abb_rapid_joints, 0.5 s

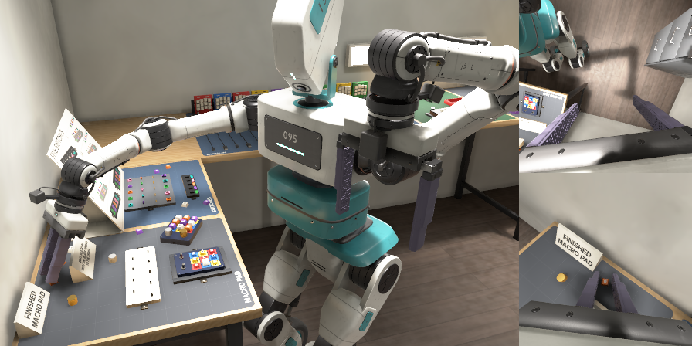R joints 80 31 -77 62 -114 69 28, 711 -242 831, 46 3 -89, 7 -100 1, 30. L joints 3 135 16 94 137 -101 14, 343 398 1126, 0 0 -100, 0 100 0, 128. Torso joints 267. Base. Camera 857 723 1492, -58 -69 -43, -76 65 -1
T_ROB_R: MoveAbsJ [80.4,30.6,-77.3,61.8,-113.5,68.6,27.8], vmax, fine, tool0;
T_ROB_R: g_MoveTo 30.3;
T_ROB_L: MoveAbsJ [3.1,134.8,15.6,94.4,137.1,-100.8,14.4], vmax, fine, tool0;
T_ROB_L: g_MoveTo 128.0;
Set_torso [266.6];
Set_base [0.0,0.0,0.0];

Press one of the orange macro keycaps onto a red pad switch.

T_ROB_R: MoveAbsJ [79.5,30.5,-77.7,61.8,-114.1,67.5,28.4], vmax, fine, tool0;
T_ROB_R: g_MoveTo 24.3;
